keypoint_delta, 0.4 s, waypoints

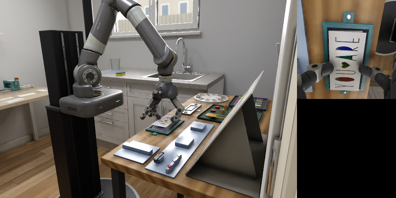R 72 341 908, 0 100 -1, -85 0 52, 51, tips 0 -39 164, 30 108 170, 0 36 166, -30 100 174. Camera 379, -1 26 97, 100 2 0

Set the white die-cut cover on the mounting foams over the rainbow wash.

R501505501486500508511498492t500503500i500501500m500495499r500500500
